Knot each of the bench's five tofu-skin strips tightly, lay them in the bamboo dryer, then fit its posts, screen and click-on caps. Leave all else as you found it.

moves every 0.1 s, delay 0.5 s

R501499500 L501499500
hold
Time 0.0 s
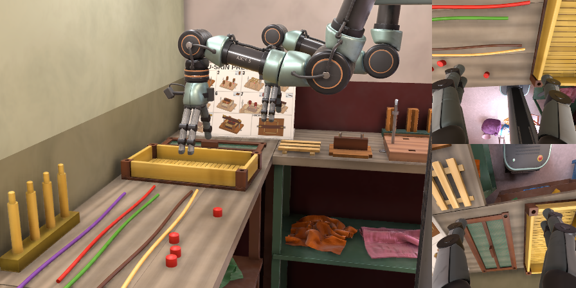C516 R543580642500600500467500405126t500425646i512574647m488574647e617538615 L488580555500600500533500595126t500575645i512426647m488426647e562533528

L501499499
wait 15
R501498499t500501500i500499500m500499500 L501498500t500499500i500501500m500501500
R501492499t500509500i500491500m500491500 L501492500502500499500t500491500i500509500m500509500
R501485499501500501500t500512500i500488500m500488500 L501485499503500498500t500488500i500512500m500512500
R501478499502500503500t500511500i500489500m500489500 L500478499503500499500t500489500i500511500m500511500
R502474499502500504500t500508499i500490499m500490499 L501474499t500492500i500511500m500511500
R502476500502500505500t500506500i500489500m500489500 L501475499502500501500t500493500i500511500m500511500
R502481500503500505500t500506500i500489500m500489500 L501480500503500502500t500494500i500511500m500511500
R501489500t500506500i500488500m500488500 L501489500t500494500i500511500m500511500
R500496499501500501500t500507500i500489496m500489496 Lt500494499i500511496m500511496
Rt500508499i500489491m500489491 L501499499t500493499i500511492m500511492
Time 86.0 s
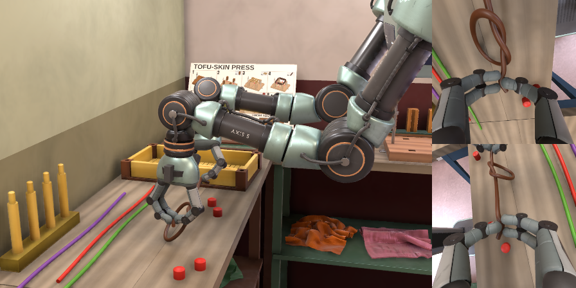C516 R490600540493581442407516533000t500488629i512504631m488505631e573558561 L480606490495600501589505455000t500504629i512487630m488487630e559562470

R513489537516497506500 L501486497500494501500
R511492537517497505500 L502486497502494502500
R510496532516498503500 L502488497503494504500
R508498527514498500500 L502492498503494504500
R506499520511499498500 L501493498502495503500
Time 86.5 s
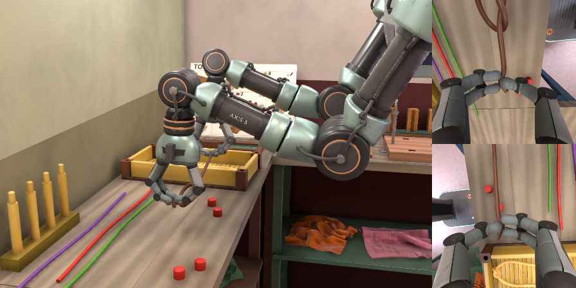C516 R496591559492595469404501529000t500488629i512504631m488505631e575559562 L480595488494600500593505464000t500504629i512487630m488487630e557561471

R504499514508500498500 L501493498500495502500
R502499507505500499500
hold
L500499497
L500499497
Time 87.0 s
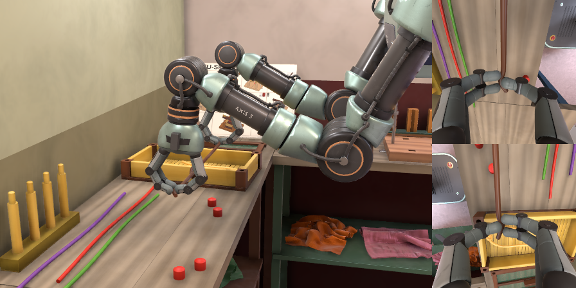C516 R500588577487599495403488523000t500488629i512504632m488505631e579562563 L480589487489599503596511475000t500504629i512487630m488487630e558562470

hold
hold
hold
R502500504500500501500 L499499495
R503500506 L499499492500499501500
R503500506
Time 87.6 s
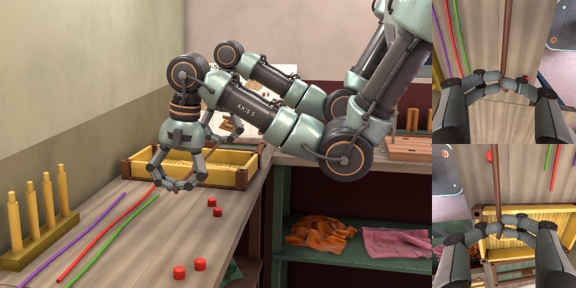C516 R501588580488599501403488522000t500488629i512504632m488505631e579562562 L480588488488599503597512478000t500504629i512487630m488487630e559562471

L500500493499500501500
R502499505
L499499495
B500499500
B501494500
B502483500
B504470500
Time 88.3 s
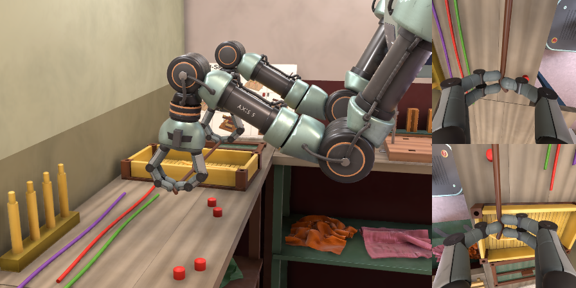C516 R501588580487599501403487522000t500488629i512504632m488505631e580562563 L480588487487599503597513479000t500504629i512487630m488488630e559562470

B506458500
B507449500
B508442500
B509437499
B510435499
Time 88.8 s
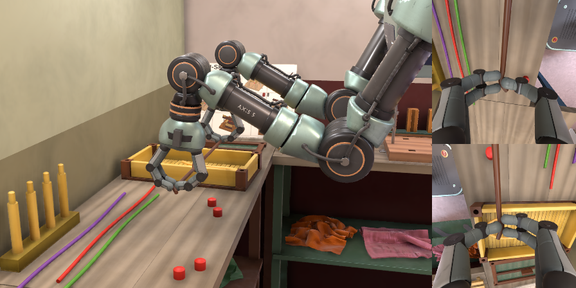C516 R501588582487599501403487522000t500488629i512504632m488505631e580562566 L480588489487599504597513478000t500504629i512487630m488488630e559562473

B509436500
B509438500
B508443500
B507450500
B505460500
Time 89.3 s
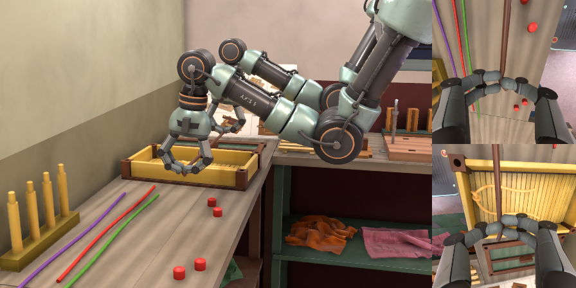C516 R504588611487599501403487522000t500488629i512504632m488505631e582562594 L483588518487599503597513478000t500504629i512487630m488488630e562562501

B504471499
B502484499
hold
hold
hold
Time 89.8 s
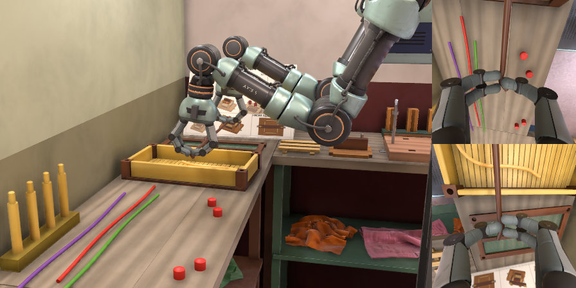C516 R506588643487599500403487522000t500488629i512504632m488505631e585562625 L486588550487599503597513478000t500504629i512487630m488488630e564562532

hold
hold
hold
hold
hold
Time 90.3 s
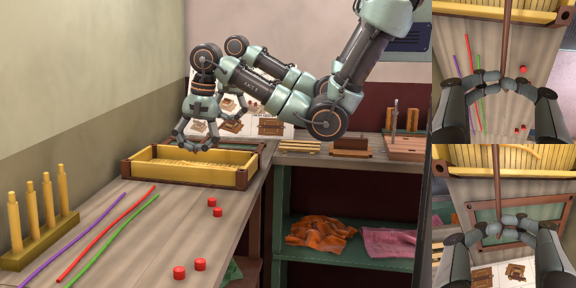C516 R507588651487599501403487522000t500488629i512504632m488505631e586562633 L486588558487599503597513478000t500504629i512487630m488488630e565562540

hold
R508496493497496504500 L509501506506504500500
R515494486493493508500 L517502514512509499500
R516493476489491509500t500509495 L526503522515511497500
R510494470487491506500 L530504526516511494500
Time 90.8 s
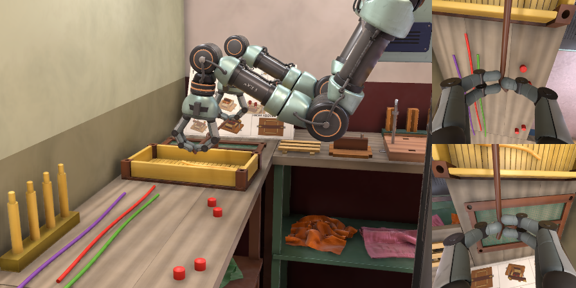C516 R507588651487599501403487522000t500488629i512504632m488505631e586562633 L486588558487599503597513478000t500504629i512487630m488488630e565562540

R492501470488490501500 L527507531516511492500
R474508475490490496500m500493496 L521509534516512491500
R464513480494491493500 L510511538515512489500
R464516483498491493500 L498512540512511488500
R465518485501491497500 L486513538506511490500
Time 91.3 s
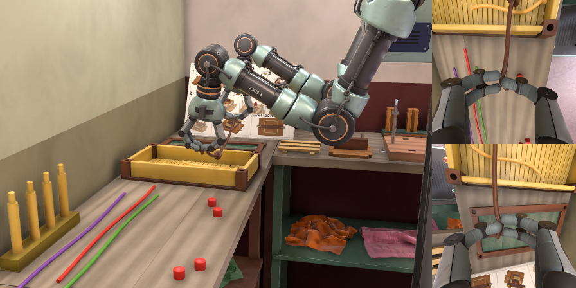C516 R512586646479597491403481516000t500488629i512504631m488505631e593565632 L492589563490598517594515470000t500504629i512487630m488488630e569564539

R467519488503492501500 L479515534500511494500
R469521491503492503500 L475517530496511501500
R469523493502492504500 L474518527495511507500
R469524494500492503500 L472519523495510511500
R470523494498492502500 L472520520495509513500
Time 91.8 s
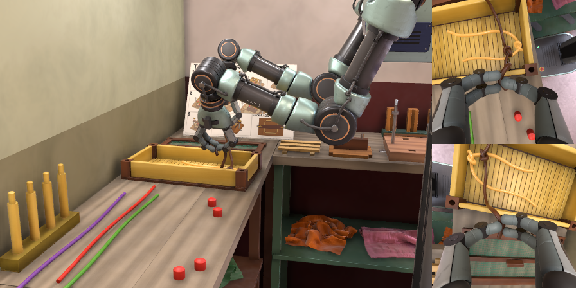C516 R500591633489596474401489501000t500488629i512504632m488505631e581559632 L500594583512590542589509455000t500504629i512487630m488488630e568563540

R475519496497492502500 L475517515497509512500
R481515497496492502500 L481513512499510510500
R490508498497495502500t500506496i500496496m500496497 L489507507500507507500t500497496i500504498m500503498
Rt500499499i500506499m500505499 Lt500506499i500499500m500498500
R503499500t500494500i500513499m500512500 Lt500514500i500495500m500494500
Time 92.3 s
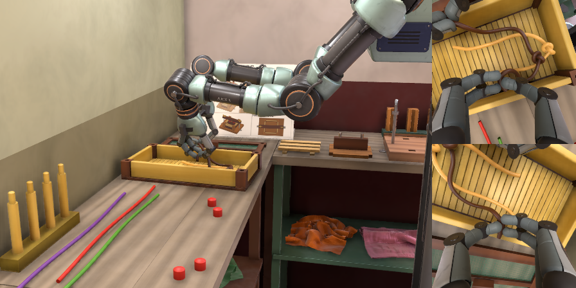C516 R482603627490597476402487485000t500488629i512504632m488505631e567549632 L487604598518592534578508437000t500504629i512487630m488488630e551551551

Rt500492501i500514500m500513500 Lt500514501i500494501m500493501
R502499500t500493501i500511500m500510500 Lm500495501
Ri500505500m500505500 L501500499
Rt500499500
hold
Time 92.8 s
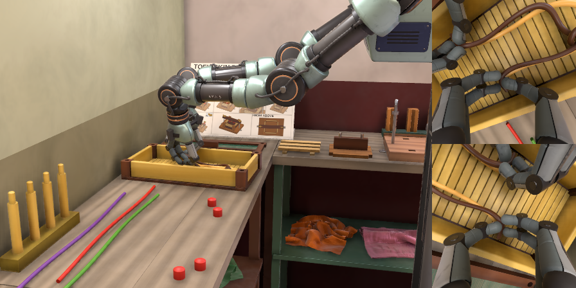C516 R473610626491595470404484476000t500488629i512505631m488506631e556538637 L477610604509595529567516427001t500506628i512488630m488488630e544544554

hold
hold
hold
hold
hold
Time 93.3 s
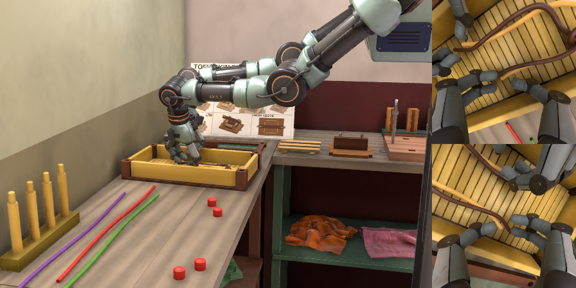C516 R473611626491595470404483476021t500480630i512518631m488519631e557538638 L477611604509595530567516428021t500520629i512482631m488482630e545544554

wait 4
R502498499
hold
hold
R503489500 L501487500497500499500
R504480500501501499500t500499500i500502500m500501500 L501475499494503498500
R509473504505509497500 L500472494494516502500
R517472510510517494500 L499477488496532507500t500501500i500498500m500498500
R526482516513524492500t500499500 L499485484497542509500
R530493520514527491500 L499491482496545508500
R527501518513524491500 L498496482496545507500t500501500
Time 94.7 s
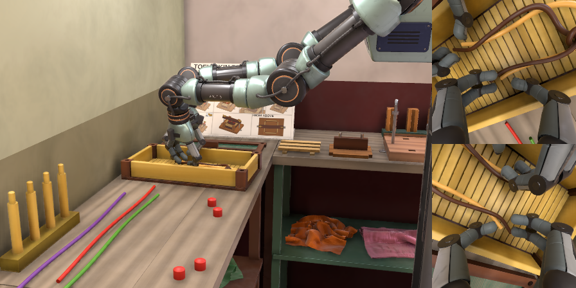C516 R473609626491595470404483476021t500480630i512518631m488519631e557539637 L477609603510596528567515427021t500520629i512482631m488482630e544544554

R519502514510518493500 L497498483496546506500
R511501507505510496500 L498500482497546505500
R505500502 L498500482499547505500
L499500482500546505500
L499500481501546505500
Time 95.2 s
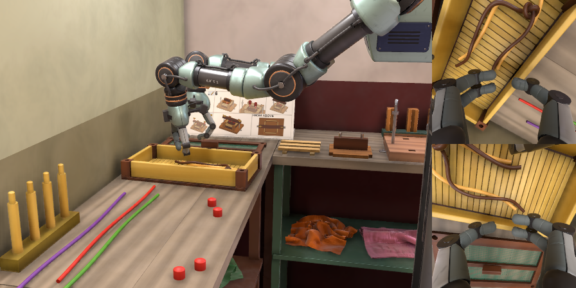C516 R483599633495599489400495506024t500479629i512520631m488520631e565547631 L476599597511598514517512402023t500520629i512480631m488480631e543541556

L499501481501546505500
L498501481500545505500
L498500482500546504500
L499500484500542502500
L500500490499527501500
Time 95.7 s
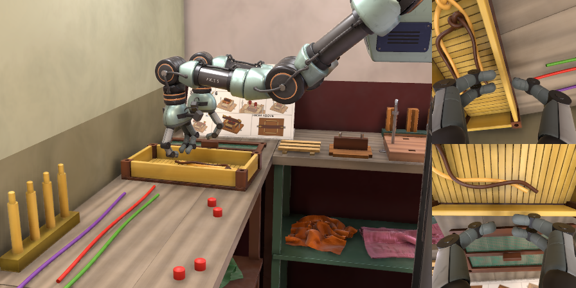C516 R488600637500600499403501523024t500479629i512520631m488520631e567549629 L475599588507600502437506422024t500521629i512480631m488480631e545543555

hold
hold
L501499500
hold
hold
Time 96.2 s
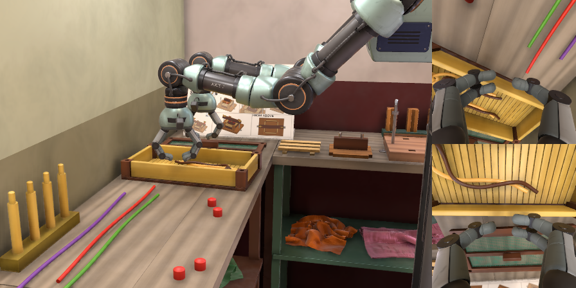C516 R488600637500600499403501522024t500479629i512520631m488520631e567549629 L473600578500600501400500492024t500521629i512480631m488480631e548549551

B500503500
B501510500
B503521500
L500499497501500500500 B504532500
B505542500
B506551500
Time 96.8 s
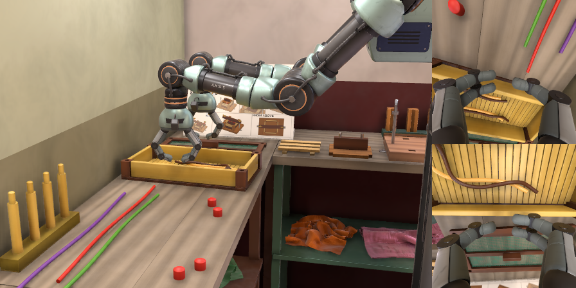C516 R488600637500600499403500522024t500479629i512520631m488520631e567549629 L473600577500600500400500502024t500521629i512480631m488480631e548549550

B507558500
B507563500
B507567500
B508568500
B508566500
